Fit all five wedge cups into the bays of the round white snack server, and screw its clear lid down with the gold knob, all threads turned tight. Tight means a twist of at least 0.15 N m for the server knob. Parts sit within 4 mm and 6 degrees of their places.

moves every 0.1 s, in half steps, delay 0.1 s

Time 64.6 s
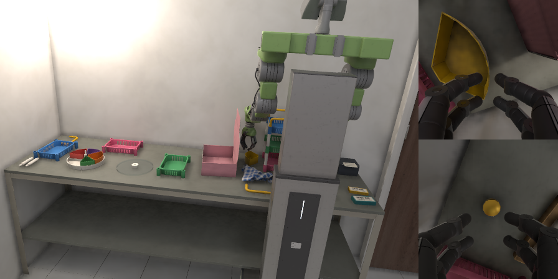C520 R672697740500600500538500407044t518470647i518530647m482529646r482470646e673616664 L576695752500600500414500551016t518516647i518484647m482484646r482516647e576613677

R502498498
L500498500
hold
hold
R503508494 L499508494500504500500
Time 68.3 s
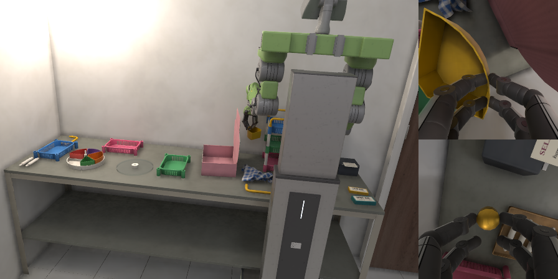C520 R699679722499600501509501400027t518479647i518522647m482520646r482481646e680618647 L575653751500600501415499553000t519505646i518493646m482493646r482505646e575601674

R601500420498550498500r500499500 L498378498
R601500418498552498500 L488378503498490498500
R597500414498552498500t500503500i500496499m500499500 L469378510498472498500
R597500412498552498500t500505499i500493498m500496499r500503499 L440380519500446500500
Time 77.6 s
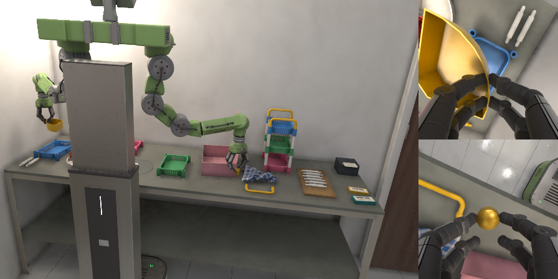C520 R547679636500600500405500468028t518478647i518522647m482521646r482480646e472618618 L264660720500600500404500472000t518505646i518493646m482493645r482505646e316604663

L601566420500490498500
Rt500504499i500496499m500499500r500501500 L601562420500492498500
Ri500494499m500497499r500503499 L594558425500492496500
Rt500505499i500493499 L574560441500494496500
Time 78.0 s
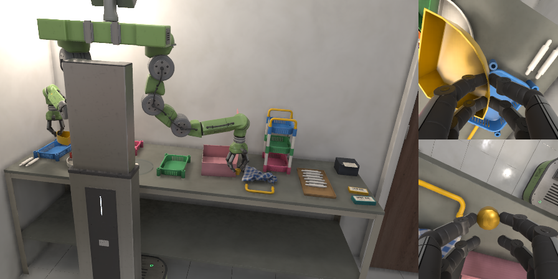C520 R547679636500600500405500468027t518479647i518522647m482520646r482481646e472618618 L285674703500600501406501466000t518505646i518493646m482493645r482505646e334616644

Rt500504499i500494499 L552564458500496498500
Rt500503499i500495499m500501500r500499500 L526554477
Ri500496499 L507540491
L500522498
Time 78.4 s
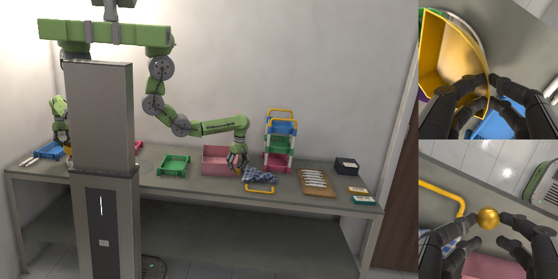C520 R547679636500600500405500468027t518479647i518522647m482519646r482482645e472618618 L292685698501600501407501464000t518505646i518493646m482493645r482505646e340621638

Rt500502499i500497499m500502501r500498501
hold
L500498498
Rt500503499i500495499m500499500r500501500e500512500 Le500514500
Rt500504499m500498499r500502499 L509500495
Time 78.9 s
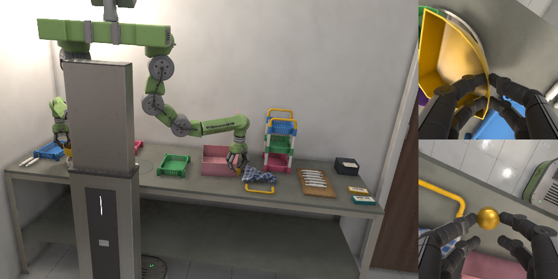C520 R547679636500600500405500468027t518479647i518522647m482521646r482480646e472619618 L292686698501600501407501464000t518505646i518493646m482493645r482505646e340622638

Ri500494498 L519504492498502500500
L521514492
Ri500495499 L521528492
L513536492
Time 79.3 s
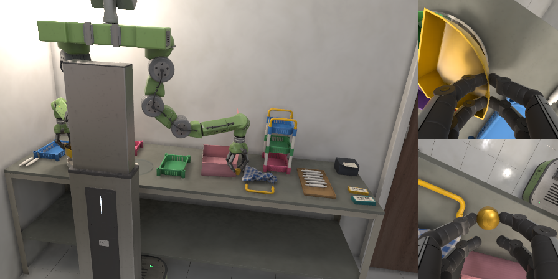C520 R547679636500600500405500468027t518479647i518522647m482519645r482482645e472619618 L296689696501600500406501465000t518505646i518493646m482493645r482505646e343624635

L504536496
L500532498
L498526498
Rt500503499 L496520498
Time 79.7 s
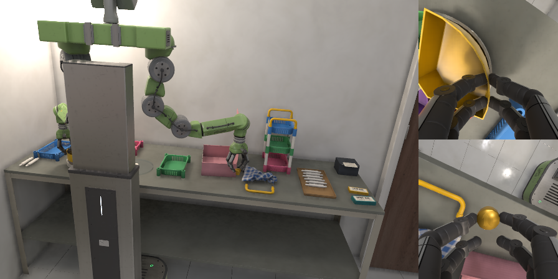C520 R547679636500600500405500468027t518479647i518522647m482519645r482482645e472619618 L297696696501600500406501465000t518505646i518493646m482493645r482505646e343625635

Rm500501500r500499500 L496516496
L498518496
L500520496
Rm500499500r500501500 L500520498
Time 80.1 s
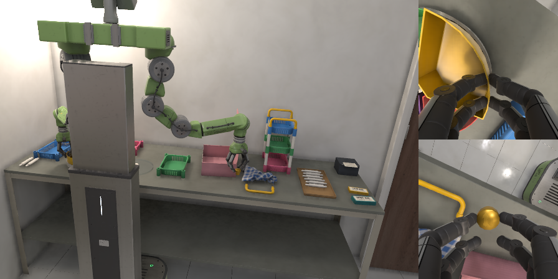C520 R547679636500600500405500468027t518479647i518522647m482520645r482481645e472619618 L297700696501600500406501465000t518505646i518493646m482493645r482505646e342626635

Rt500504499i500493498m500498500r500502500 L500518500
Rt500505499
L500502498
Rt500504499i500495498r500499500
